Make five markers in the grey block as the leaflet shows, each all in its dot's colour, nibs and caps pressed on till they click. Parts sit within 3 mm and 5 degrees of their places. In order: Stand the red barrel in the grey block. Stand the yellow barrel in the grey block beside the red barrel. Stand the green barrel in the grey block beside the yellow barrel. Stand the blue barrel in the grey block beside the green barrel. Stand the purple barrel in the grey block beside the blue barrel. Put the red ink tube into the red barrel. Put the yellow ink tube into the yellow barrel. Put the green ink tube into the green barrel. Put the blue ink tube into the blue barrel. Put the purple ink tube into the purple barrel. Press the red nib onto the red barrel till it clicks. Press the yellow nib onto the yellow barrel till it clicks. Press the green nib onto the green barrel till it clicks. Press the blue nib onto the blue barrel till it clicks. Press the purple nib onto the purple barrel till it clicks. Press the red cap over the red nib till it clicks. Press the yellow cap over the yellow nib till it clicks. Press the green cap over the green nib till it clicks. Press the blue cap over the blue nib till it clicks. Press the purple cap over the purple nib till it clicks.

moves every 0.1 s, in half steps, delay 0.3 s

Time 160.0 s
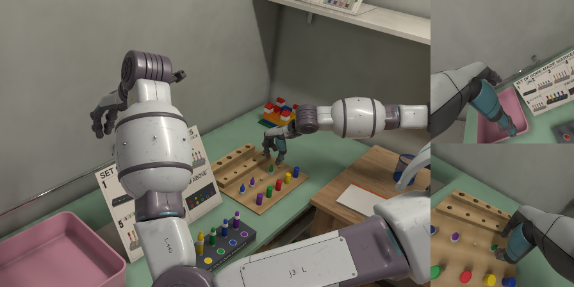C533 R568741604500600500442500581020t521530653i523586655m509554593e698666565 L453648475501600500577499436119t522514652i530370654m506370654e499657366

R500526500t500504500
R500530500t500504500i501495500
R500530500t500504500i501495500
R500526500i501495500
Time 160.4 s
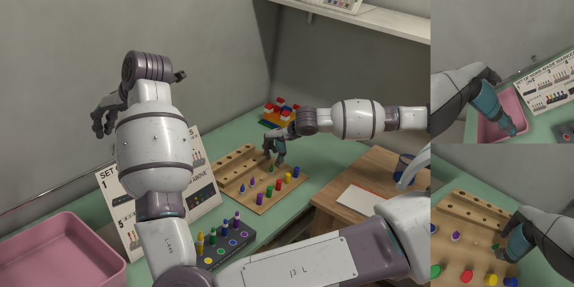C533 R568743604500600499442500581016t522532653i523583655m509554593e697667564 L453648475501600500577499436119t522514652i530370654m506370654e499657366

R500518500t500503500i500495500
R500510500t500504500i500495500
R500504500i500495500
Rt500504500i501495500
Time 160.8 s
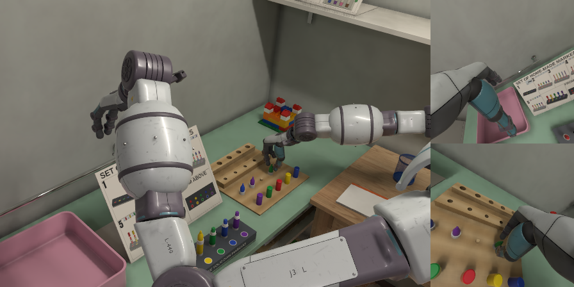C533 R568749604500600499442500581009t522536653i524577655m509555593e696670563 L453648475501600500577499436119t522514652i530370654m506370654e499657366

Rt500504500i501495500
Rt500501499i501498499
Rt500505498i501494497m500500498
R500500500t500510497i501490496m500499496
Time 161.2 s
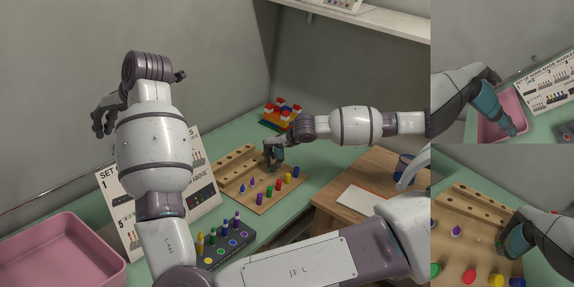C533 R568750604500600500442500581003t522540653i524572655m509555593e696671563 L453648475501600500577499436119t522514652i530370654m506370654e499657366

R500490500t501511497i501490497
R500480500m500500496
R500470500m500500496
R500466500i502490497m500500496
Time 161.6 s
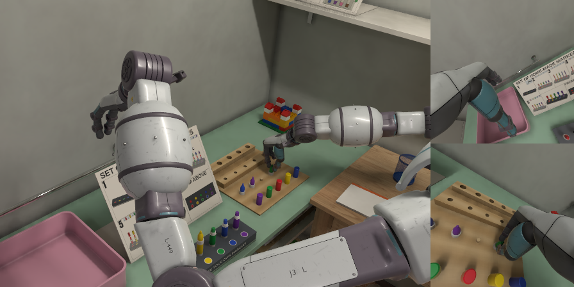C533 R568750604500600500442500581001t521541653i524570654m509554590e696671563 L453648475501600500577499436119t522514652i530370654m506370654e499657366

R498468500t502511498m500500496
R500476500
R500486500t502511497m500500496
hold
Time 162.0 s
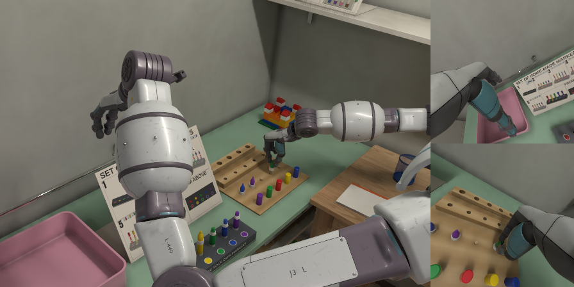C533 R568743604500600500442500581001t521541653i525570655m509554585e697668564 L453648475501600500577499436119t522514652i530370654m506370654e499657366

Ri501489496m500501497
hold
R498498498
R495492490e496494504
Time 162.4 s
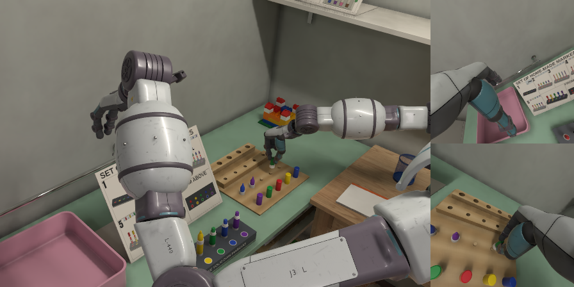C533 R568741604500600500442500581000t521542653i525571655m509554581e698667564 L453648475501600500577499436119t522514652i530370654m506370654e499657366

R487486477e492496503
R477482456e486504499
R468480436e478514497
R459476423500498500500e470516496
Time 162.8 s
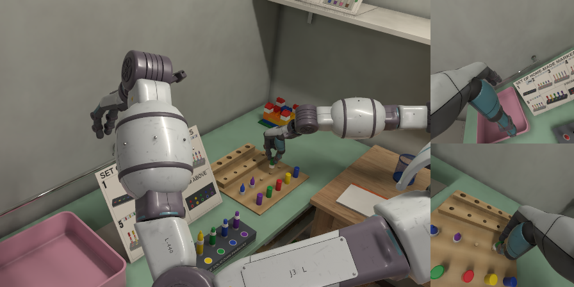C533 R567740603500600500442500581001t521541653i524570655m509555580e697667565 L453648475501600500577499436119t522514652i530370654m506370654e499657366

R453476415500494500500e464518496
R451474413502492500500t503511497m500501499e462518496
R454478411500490498500e458520493
R453480413500488498500e456518493
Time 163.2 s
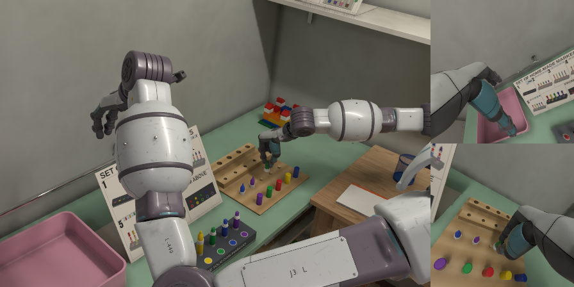C533 R560735588500600500441500581001t521541653i524570655m509555580e693669564 L453648475501600500577499436119t522514652i530370654m506370654e499657366

R451478413500486500500e456516493
R454482411500486500500e454518491
R454480411500484500500e452518491
R452478411500484500500e449516489
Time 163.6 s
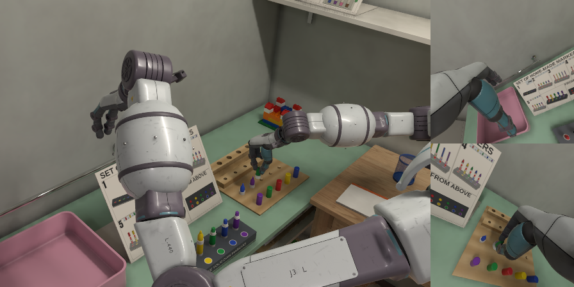C533 R549730569500600501435499576001t522541653i524570655m509556579e684673563 L453648475501600500577499436119t522514652i530370654m506370654e499657366

R454482411498484500500e447516487
R453480413498484502500e445516486
R453480413500486502500e441516484
R454482411500486500500e435516480
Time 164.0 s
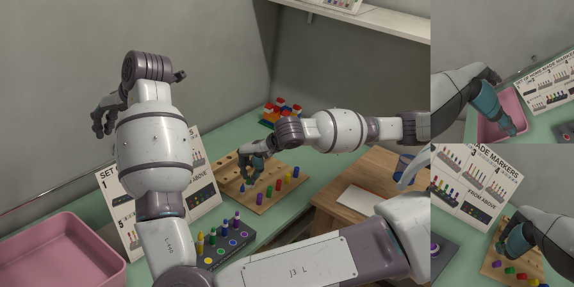C533 R539726549500600501426499567001t522541653i524570655m509556579e673677561 L453648475501600500577499436119t522514652i530370654m506370654e499657366

R452480411500488500500e431514478
R452482411500490500500e430514474
R454484411500492500500e430514472
R453482413500494500500e428514467
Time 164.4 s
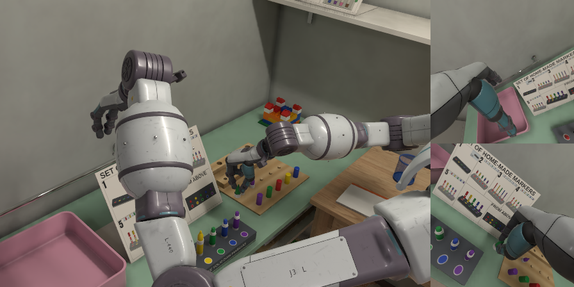C533 R528721530499600501419499559001t522541653i524570655m509556579e660680557 L453648475501600500577499436119t522514652i530370654m506370654e499657366

R453484413500496500500e426514463
R455486417e430512462
R460492427
R473502448
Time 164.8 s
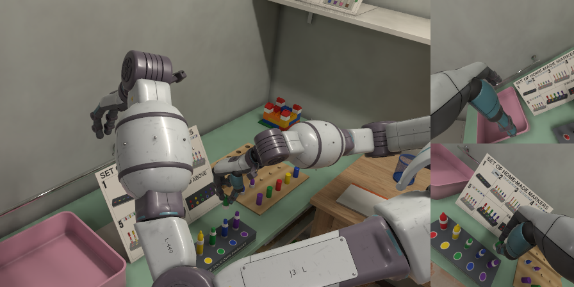C533 R518718511499600501416499554001t522541653i524570655m509556579e645683551 L453648475501600499577499436119t522514652i530370654m506370654e499657366

R484506469
R493504488
hold
Rt504511497i502490497
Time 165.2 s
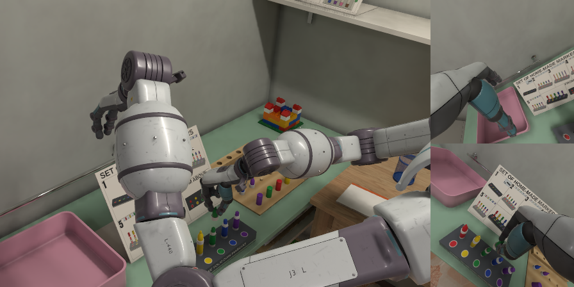C533 R511717497499600501416498554001t522541653i524570655m509556579e631686543 L453648475501600500577499436119t522514652i530370654m506370654e499657366

hold
R500502498
R500510500
R500518500
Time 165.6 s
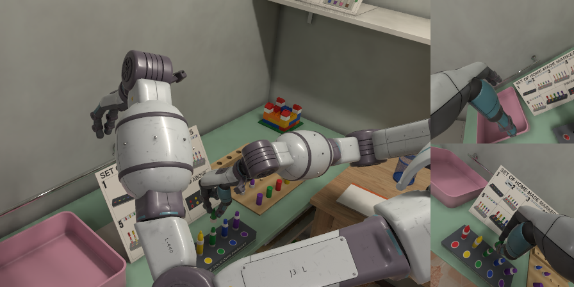C533 R510717496499600501416498554002t522541653i525570655m509556579e630687541 L453648475501600500577499436119t522514652i530370654m506370654e499657366

R500528502498500498500
R500532500
R500530500e506506498
R500524500e506502500
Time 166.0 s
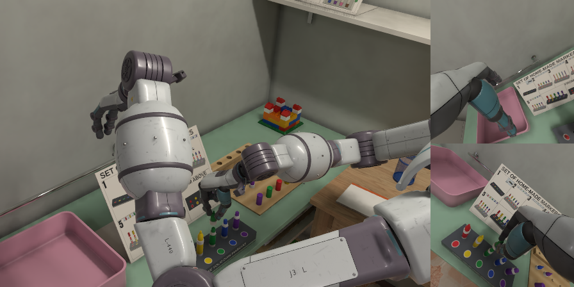C533 R510720496499600501416499554002t523541653i525570655m509556579e631687541 L453648475501600500577499436119t522514652i530370654m506370654e499657366

R500520500
R502520500
R502522500
R500522500
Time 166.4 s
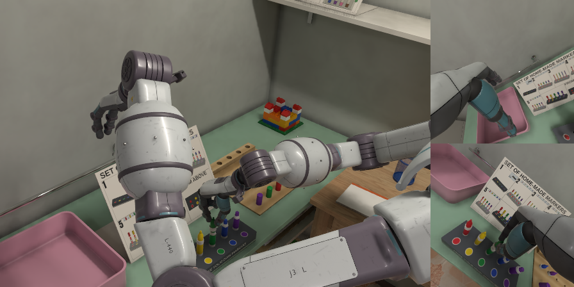C533 R510726496500600501416500554002t523541653i525570655m509556579e632689540 L453648475501600500577499436119t522514652i530370654m506370654e499657366

hold
Rt500509498
R502512502
Ri501491497
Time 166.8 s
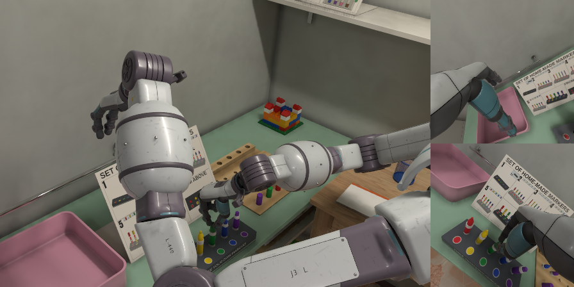C533 R510728496499600500416499554000t524544652i525568654m509556579e633690539 L453648475501600500577499436119t522514652i530370654m506370654e499657366

Rt500506498i500493498
R502508500t500502499i500498499
R500504502t500499500i501500500
R500502502i500501500
Rt500499500i500501500
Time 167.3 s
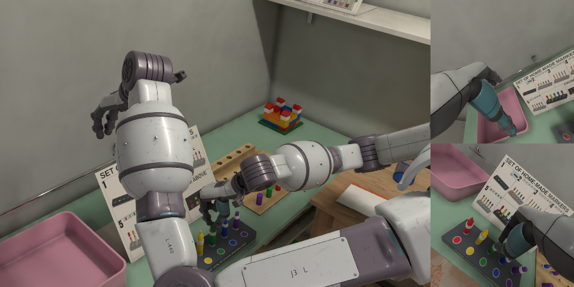C533 R510728496499600500416499554000t523544652i525568654m509556579e633690539 L453648475501600500577499436119t522514652i530370654m506370654e499657366

Ri500501500
Rt501497500i500503500
R502504500t500492500i499510500m500498503
R502506500t499490501i498512500m500499504
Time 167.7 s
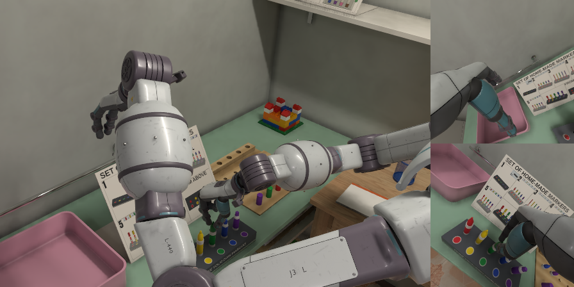C533 R510728496500600500416499554000t523542652i525570654m509556579e633690539 L453648475501600500577499436119t522514652i530370654m506370654e499657366

R502506500t498494500i498508500m500499509
R500504500t498499500m500501506
R500504500t499501500m500500504
Rm500500503
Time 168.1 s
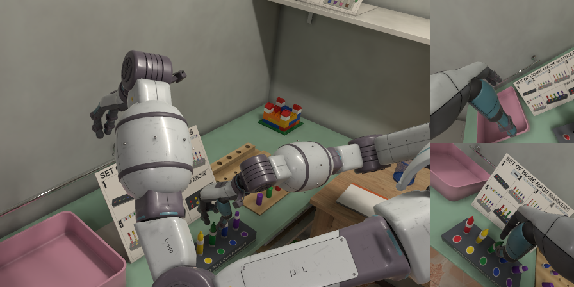C533 R510729496500600500416500554013t523534653i524580654m509555582e633690539 L453648475501600500577499436119t522514652i530370654m506370654e499657366

Rm500500503
hold
Rt500501500m500500504
Rt500504500i501497500
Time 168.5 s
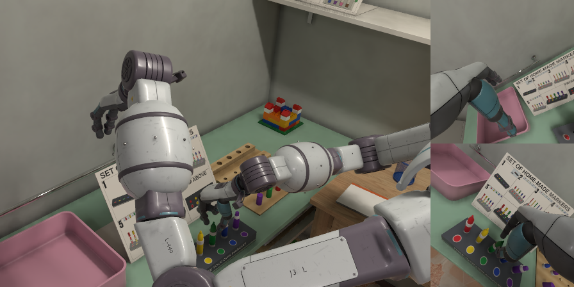C533 R510730496500600500416500554013t522534653i523581654m509555588e633691539 L453648475501600500577499436119t522514652i530370654m506370654e499657366

Ri500497500
Ri500497500
Rt499503500i500497500
Rt499503500i500497500
Rt500503500i501496500
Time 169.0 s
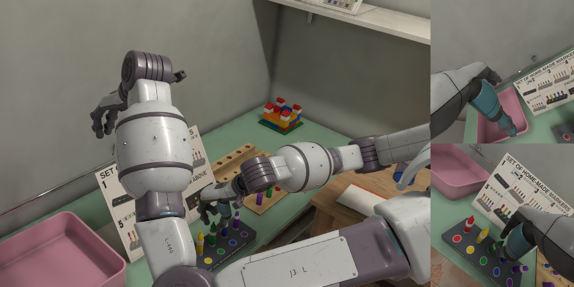C533 R510730496500600500416500554009t522537653i523579654m509555593e633691539 L453648475501600500577499436119t522514652i530370654m506370654e499657366

Rt500503500i500496500
Rt500503500i500496500
Rt500499500i500501500
Rt501503499i501497499m500500499
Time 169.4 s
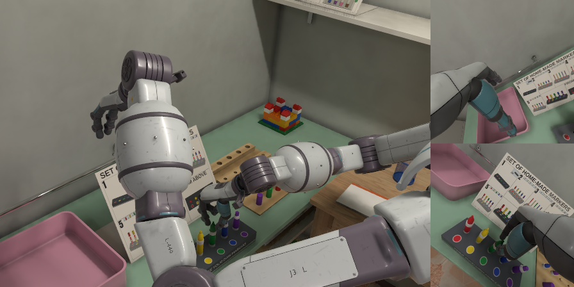C533 R510730496500600500416500554004t521541653i524576655m509555593e633691539 L453648475501600500577499436119t522514652i530370654m506370654e499657366

Rt501508498i501493498m500499496
Rt501511497i501490497
Rm500500496
Rt501510497i502490497m500500496
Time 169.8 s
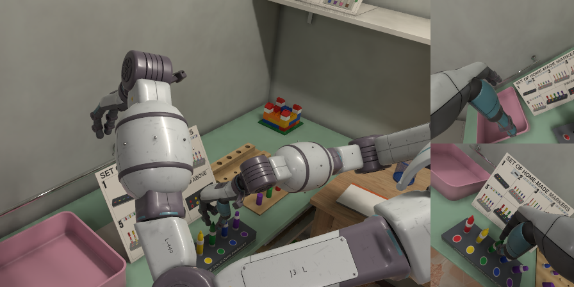C533 R510730496500600500416500554003t521541653i524574655m509555593e633691539 L453648475501600500577499436119t522514652i530370654m506370654e499657366

Rm500500496
Rm500500496
Rm500500496
hold
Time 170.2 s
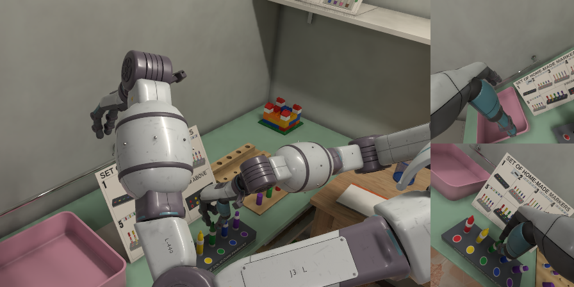C533 R510730496500600500416500554000t521543653i524573654m509554588e633691539 L453648475501600500577499436119t522514652i530370654m506370654e499657366

R500502500m500500496
R500508500
R500512500
R502516500m500501498
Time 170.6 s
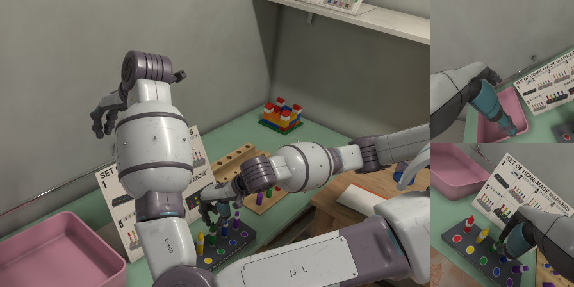C533 R510730496500600500416500554000t521543652i525573654m509554583e633691539 L453648475501600500577499436119t522514652i530370654m506370654e499657366

R502522500
R502526500
R502528500
R502528500
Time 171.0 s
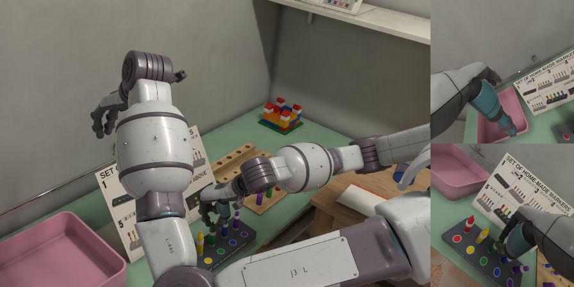C533 R510730496499600500416499554000t521543652i525573654m509555579e634691539 L453648475501600500577499436119t522514652i530370654m506370654e499657366

hold
hold
R502516502
R502508502e500496506
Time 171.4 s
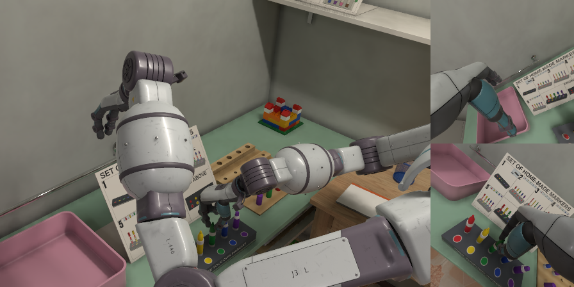C533 R510731496499600500416499554000t520543652i525572654m509555578e634691538 L453648474501600500577499436119t522514652i530370654m506370654e499657366

R500502502
R500498502
R500494500
R500490500
hold
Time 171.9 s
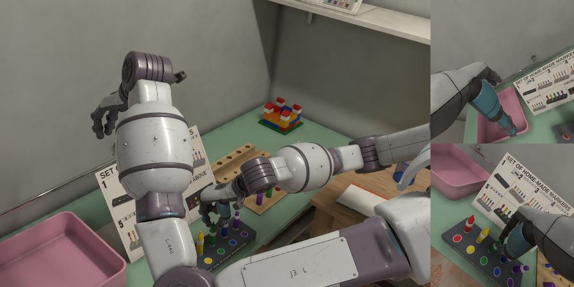C533 R510730496499600500416499554000t520543652i525572654m509555578e633691539 L453648475501600500577499436119t522514652i530370654m506370654e499657366

hold
hold
R500500500
hold
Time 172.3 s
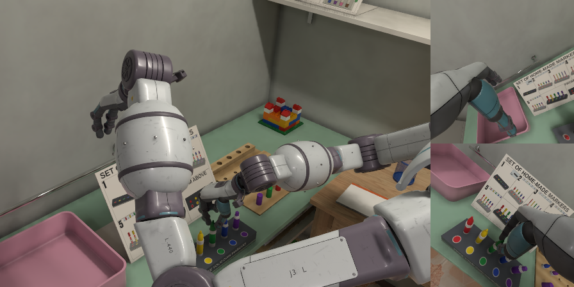C533 R510729496499600501416499554000t520543652i525572654m509555578e633690540 L453648475501600500577499436119t522514652i530370654m506370654e498657366

R502508498
R502514498
R500512500
hold
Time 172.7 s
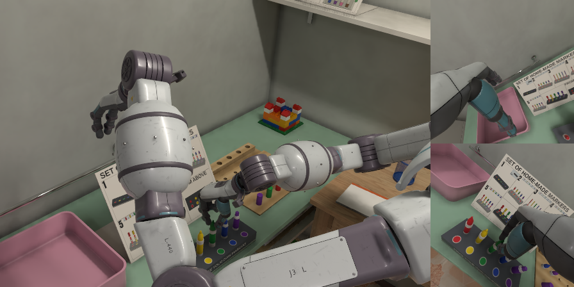C533 R510729496500600500416499554000t520543652i525572654m509555578e633690540 L453648475501600500577499436119t522514652i530370654m506370654e499657366

hold
hold
R500504500t501505499i501495499
Rt501500500i500499500
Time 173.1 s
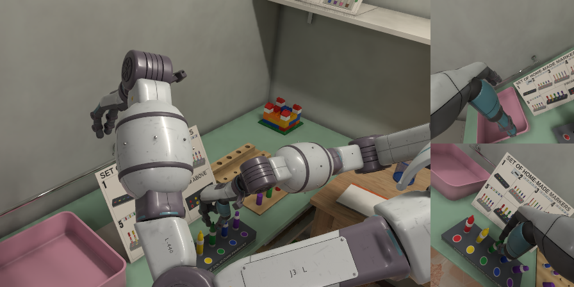C533 R510730496500600500416499554000t520543652i525572654m509555578e633691539 L453648475501600500577499436119t522514652i530370654m506370654e499657366

Rt500499500i500501500
hold
Rt500499500i500501500
R500500500i500502500
R500488500t500495500i499506500m500500501
R500474502t501490500i498511500m500499507
R503462512t501490500i498510500
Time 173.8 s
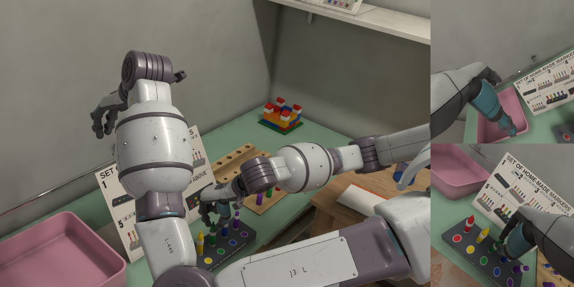C533 R510731496500600500416500554003t520541653i525574655m509555578e633691539 L453648475501600500577499436119t522514652i530370654m506370654e499657366

R510460527500502500500m500500507e506480524
R522478558500504500500m500500507e530480534
R531500584500508500500m499500507e550486537
R534514596498512500500m500499504e558490534
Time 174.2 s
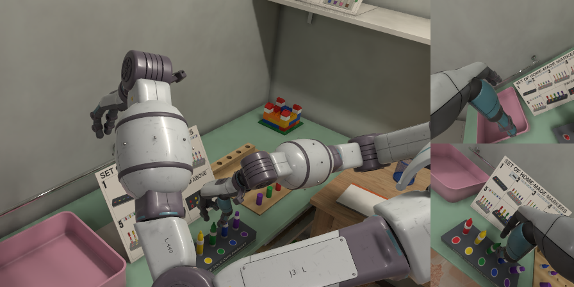C533 R511725497500600501416499554016t521533653i523584655m509554584e633689540 L453648475501600500577499436119t522514652i530370654m506370654e499657366

R536518596498516500500m500500502e556492530
R534518596500520500500e553492523
R534520594500522498500m500501501e549494519
R534520594502522498500e545492517
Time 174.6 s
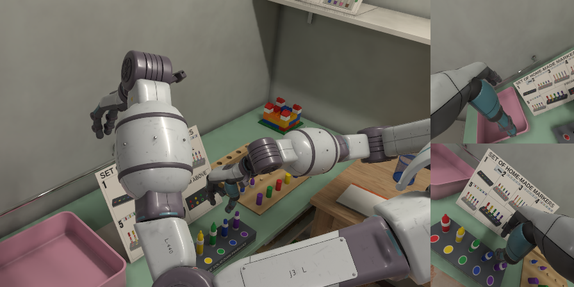C533 R517724513499600500419500559020t521530653i523586655m509554592e642686548 L453648475501600500577499436119t522514652i530370654m506370654e499657366

R534522594502522500500e545492517
R534522594500520500500e543492517
R536524596500518500500e543492517
R534524594502514500500e543490515
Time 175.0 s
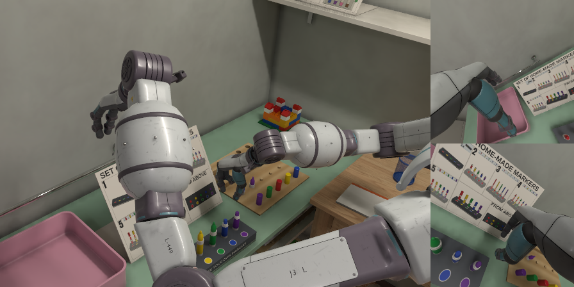C533 R524728534500600500430500571020t521530653i523586655m509554593e653684553 L453648475501600500577499436119t522514652i530370654m506370654e499657366

R534524592502510500500e541488515
R531524584500506500500e537486514
R528528572
R517526547
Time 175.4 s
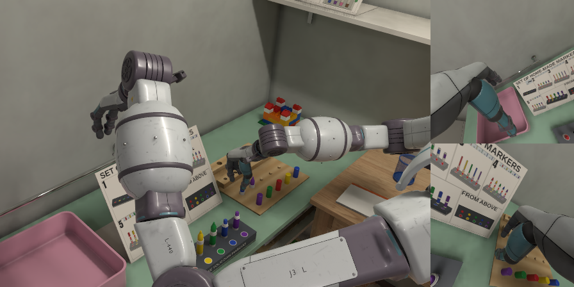C533 R532733555500600500440500580020t521530653i523586655m509554593e663682556 L453648475501600500577499436119t522514652i530370654m506370654e499657366

R507528522
R502518506
R500506500
hold
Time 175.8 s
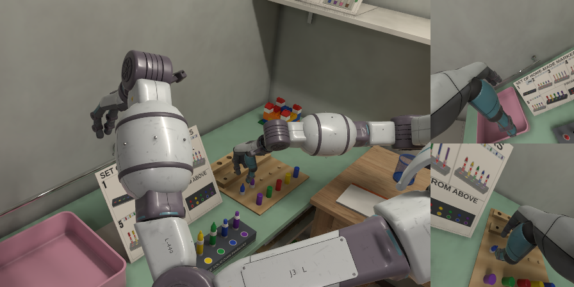C533 R538738570500600499442500581020t521530653i523586655m509554593e670680558 L453648475501600500577499436119t522514652i530370654m506370654e499657366

hold
R502506500i500499500
R502514500t500503500i500496500
R502526500
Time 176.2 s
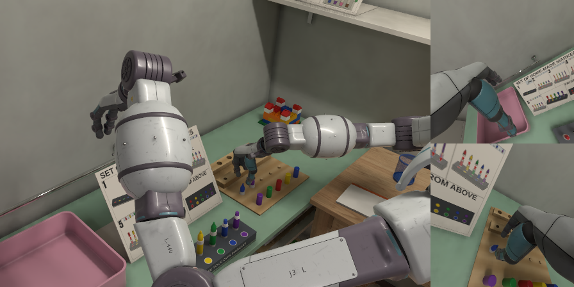C533 R538741571500600500442500581020t521530653i523586655m509554593e670681558 L453648475501600500577499436119t522514652i530370654m506370654e499657366

R500532500t500503500i500496500
R500532498t500503500i500496500
R500528498i500496500
R500518500t500503500i500496500
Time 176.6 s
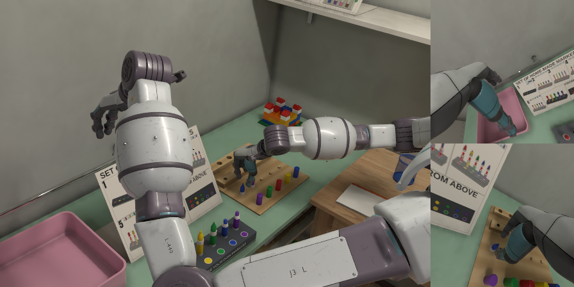C533 R538744571500600500442500581017t521532653i523583655m509554593e670682557 L453648475501600500577499436119t522514652i530370654m506370654e499657366

R500510500i500495500
Rt500503500i500495500e500496504
Rt500503500i501495500
Ri501495500
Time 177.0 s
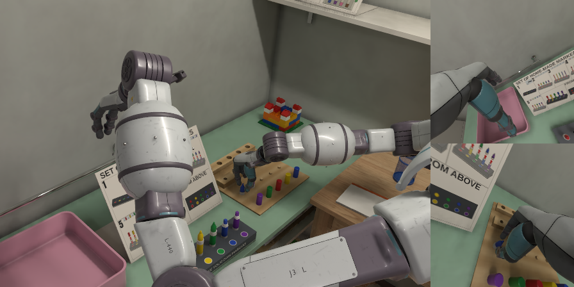C533 R538750571500600500442500581011t521535653i523579655m509555593e670684555 L453648475501600500577499436119t522514652i530370654m506370654e499657366

R500500500t500503500i501495500
Rt500503500i500495500
Rt500500501i500499500
R500492500t500503499i500496498m500500499
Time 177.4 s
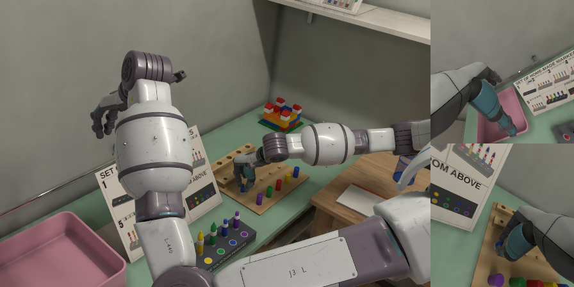C533 R538750571500600500442500581005t521538653i524573655m509555593e670684556 L453648475501600500577499436119t522514652i530370654m506370654e498657366

R500482500t501507498i502492497m500500496
R500470500t501511497i502489496
R500466500m500500496
R500468500t501511497i501490497m500500496
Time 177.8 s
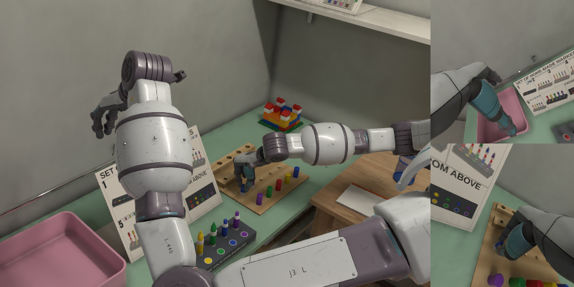C533 R538749571500600500442500581004t521538653i524570655m509555593e670684556 L453648475501600500577499436119t522514652i530370654m506370654e498657366

R500474500m500500496
R500486500m500500496
Ri502489496m500500496
hold
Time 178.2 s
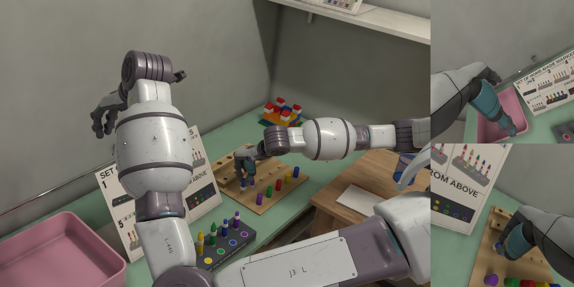C533 R538743571500600500442500581001t521540653i525569654m509555587e670682557 L453648475501600500577499436119t522514652i530370654m506370654e498657366

Rm500500496
R500496498
R497490490
R491480477t502511497m500501498
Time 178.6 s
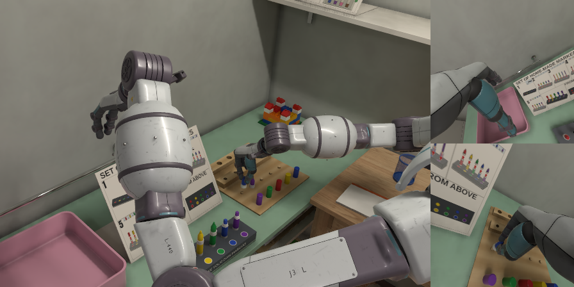C533 R538741571500600500442500581001t521540653i525569655m509555582e670681558 L453648475501600500577499436119t522514652i530370654m506370654e498657366

R485470453500498500500e484498499
R480464431500494500500e476498498
R475462416500488500500e472502494
R474464408500482500500e470504494
